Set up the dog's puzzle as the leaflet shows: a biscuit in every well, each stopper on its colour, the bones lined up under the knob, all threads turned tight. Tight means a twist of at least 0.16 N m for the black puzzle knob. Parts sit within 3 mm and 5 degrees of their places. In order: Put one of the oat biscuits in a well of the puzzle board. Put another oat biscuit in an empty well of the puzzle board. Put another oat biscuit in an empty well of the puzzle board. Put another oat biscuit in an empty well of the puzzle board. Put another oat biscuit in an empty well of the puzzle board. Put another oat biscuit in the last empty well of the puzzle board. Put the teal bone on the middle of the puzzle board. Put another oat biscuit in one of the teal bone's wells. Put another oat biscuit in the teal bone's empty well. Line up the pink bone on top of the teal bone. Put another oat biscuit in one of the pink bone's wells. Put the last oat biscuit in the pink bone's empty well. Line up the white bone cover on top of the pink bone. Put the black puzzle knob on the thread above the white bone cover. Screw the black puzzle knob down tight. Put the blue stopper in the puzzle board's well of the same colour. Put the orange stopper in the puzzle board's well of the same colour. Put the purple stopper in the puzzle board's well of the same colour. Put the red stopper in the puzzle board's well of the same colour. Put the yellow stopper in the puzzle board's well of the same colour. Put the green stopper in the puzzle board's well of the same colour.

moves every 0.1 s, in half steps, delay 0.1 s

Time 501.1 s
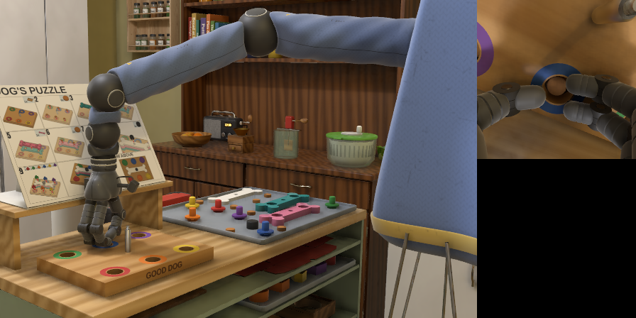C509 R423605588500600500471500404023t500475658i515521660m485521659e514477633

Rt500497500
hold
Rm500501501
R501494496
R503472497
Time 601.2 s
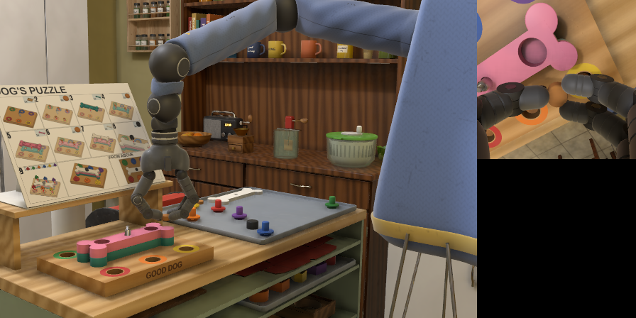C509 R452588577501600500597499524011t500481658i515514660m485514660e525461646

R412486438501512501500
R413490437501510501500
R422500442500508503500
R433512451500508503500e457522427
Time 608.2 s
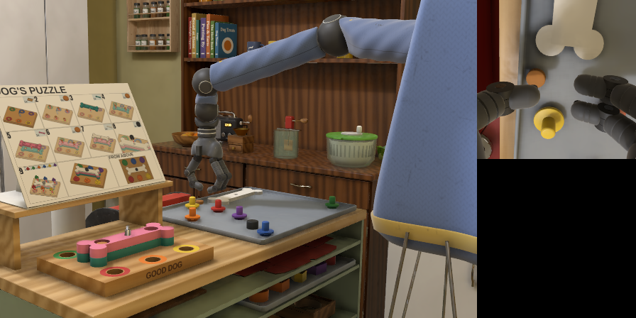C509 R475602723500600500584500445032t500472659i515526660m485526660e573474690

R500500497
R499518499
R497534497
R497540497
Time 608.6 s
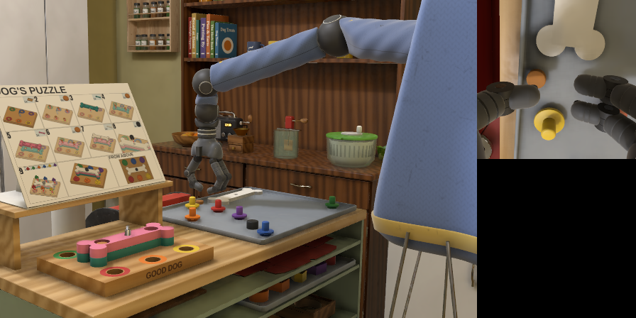C509 R475605723500600500584500445032t500472659i515526660m485526660e572477690

R499532499
R500518497
R501506496
hold
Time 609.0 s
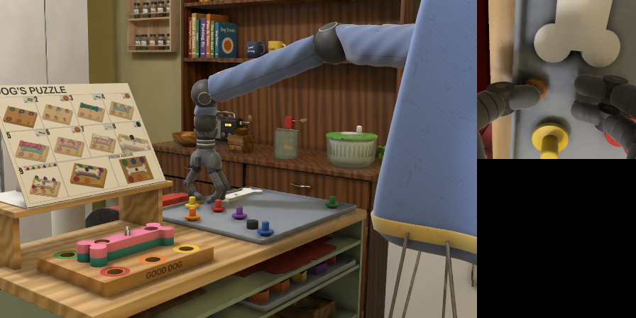C509 R475611723500600500584500445032t500472658i515526660m485526660e571480690

R506498494
R517498489
R530498484e523496511
R535498481e527494513
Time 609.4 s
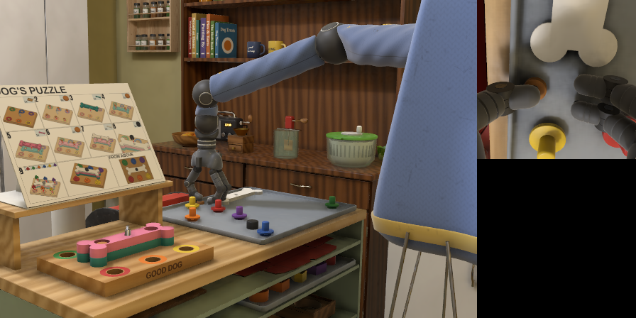C509 R477611722500600500584500445032t500472658i515526660m485526660e575479691

R535498479
R534498480
R534498480t500499501
R534498480
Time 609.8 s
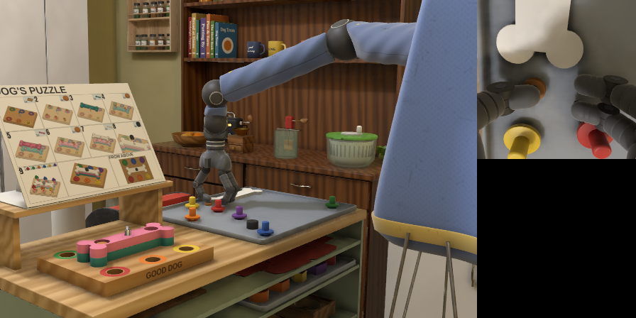C509 R485611718500600500584501445032t500472658i515526660m485526660e583477695

R531498480
R523500486t500500501
R511498491
R504486496
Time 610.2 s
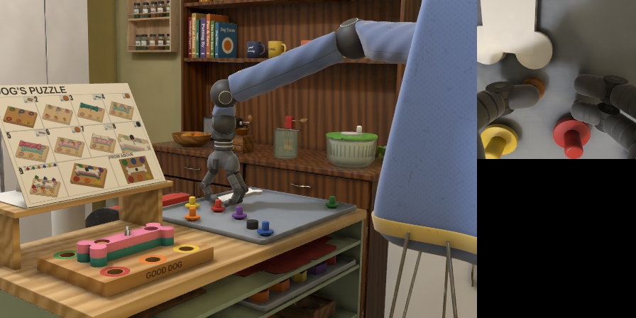C509 R489611715500600500584501445033t500471659i515527660m485526660e587477697

R499472499
R487464507
R475466514
R469472517t500500499
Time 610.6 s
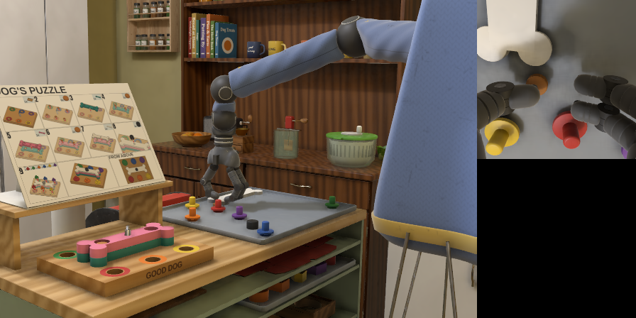C509 R488606716500600500584500445033t500472659i515527660m485526660e586474696

R472478514
R484488507
R494494500
hold
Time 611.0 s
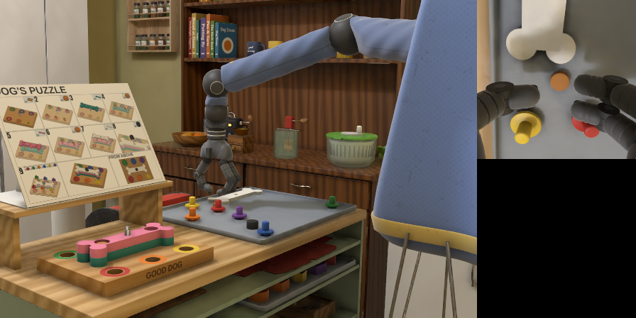C509 R483603719500600500584500445033t500472658i515527660m485526660e582474694

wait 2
R500496497
hold
R500494497
hold
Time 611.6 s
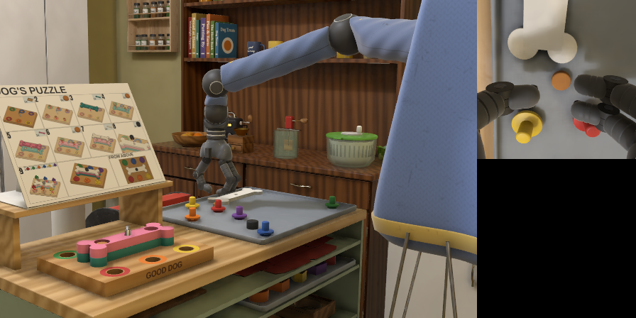C509 R483603719500600500584500445033t500472658i515527660m485526660e582473694

hold
hold
R504512496
R507526493
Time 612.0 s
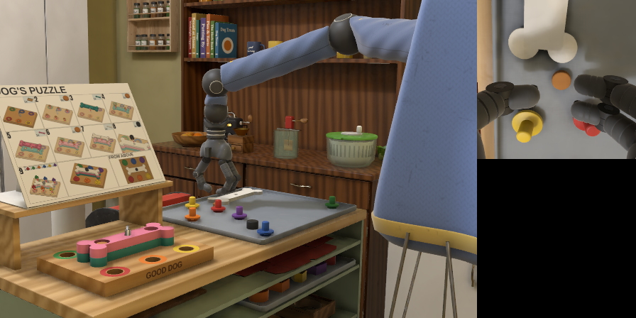C509 R483603719500600500584500445033t500472658i515527660m485526660e582474694

R507536493
R503534494e489522497
R501530496
R500520497t500504500i500496500m500495500
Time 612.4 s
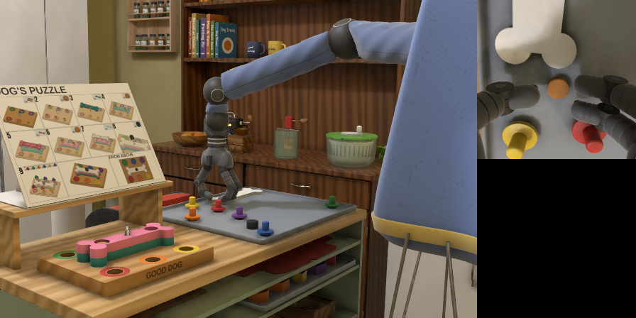C509 R484611719500600500584500445033t500472658i515527660m485526660e581478694

R503510497t500505500i500495500
R503502497i500495500m500495500
Rt500503500i500495500m500495500
Rt500503500i500495500m500495500
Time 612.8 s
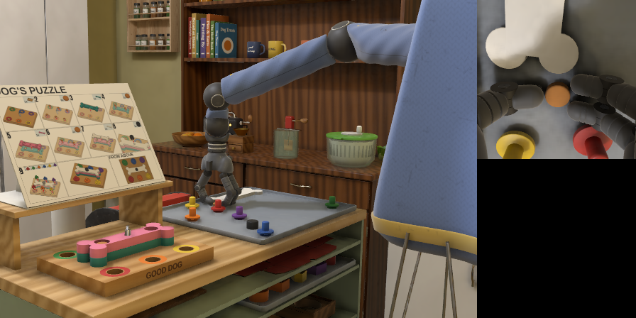C509 R484613719500600500584500445023t500476658i515522660m485521660e581479694

Ri500495500m500495500
Rt500503500i500495500m500495500
R500498497t500500501i500495500m500495500
Rt500499500i500500499m500500499
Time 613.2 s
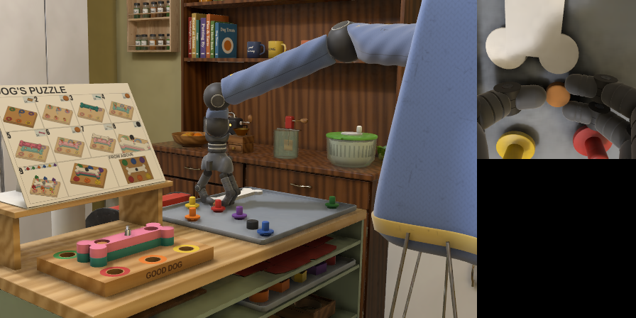C509 R484613719500600500584500445016t500478659i515517660m485516660e581479694

Rt500502499i500499499m500500499
Rt500504498i500498499m500499499
Ri500497499m500498499
Rt500505498i500496499m500496499
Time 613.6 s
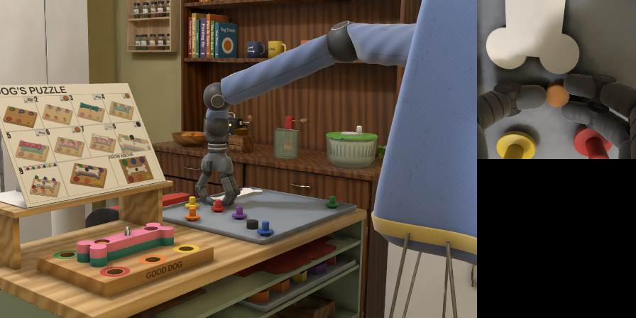C509 R484613719500600500584500445014t500480658i515516660m485516659e580479694

R500494497
R501474496i500496499m500496499
R501448493
R501428476t500504499i500496498
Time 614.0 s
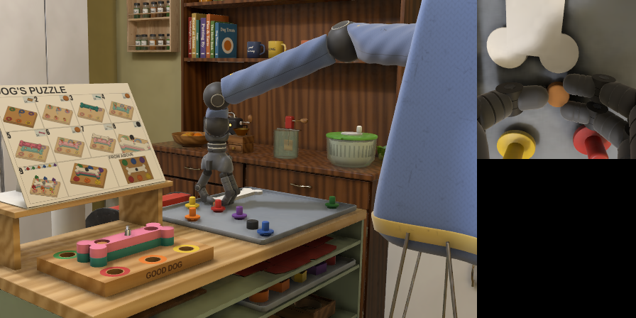C509 R484610719500600500584500445012t500480658i515515660m485515660e582476694

R503424452i500496498m500496499
R504434428
R504450408e507472499
R504468394e499478496
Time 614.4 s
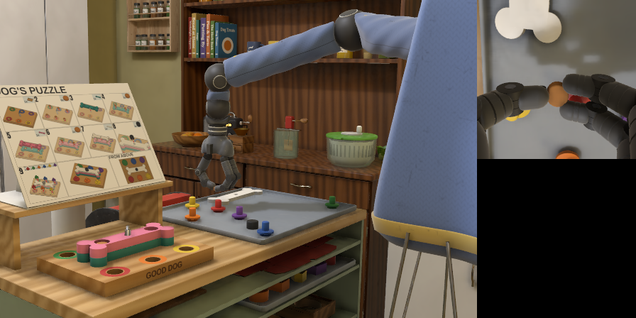C509 R484595704499600500584501445011t500481658i515515660m485514660e586468695

R505482387
R504488383t500504498i500495498m500496498
R504490385
R499490384
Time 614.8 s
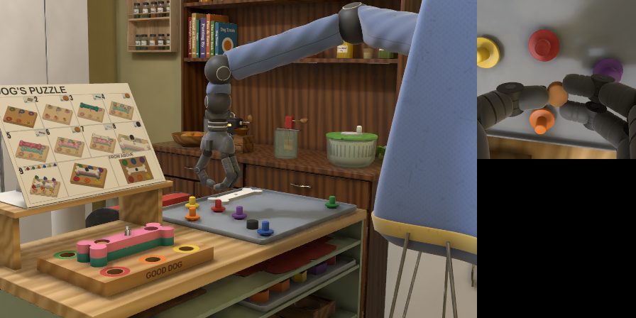C509 R485592683499600501584501445011t500481658i515515660m485514660e586465694

R495490385
R488490384e459496482
R484490386
R477488387500500500500
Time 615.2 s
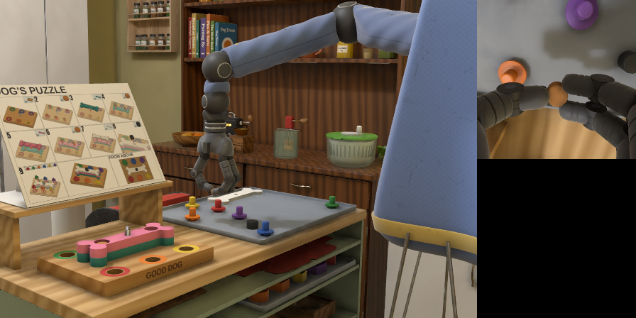C509 R483590659500600500584500445011t500481658i515514660m485514660e578464690

R471490390
R465490390e431502462
R461490394e429500458
R457490396e428502454
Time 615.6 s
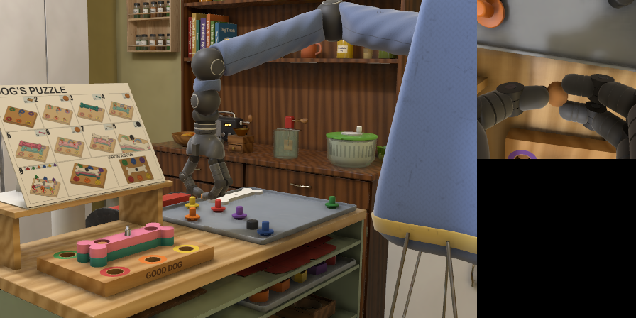C509 R476589636500600501583501445011t500481658i515514660m485514660e563463682

R451488396e420486441
R446488398e419468431
R443488401e425476431
R443490401
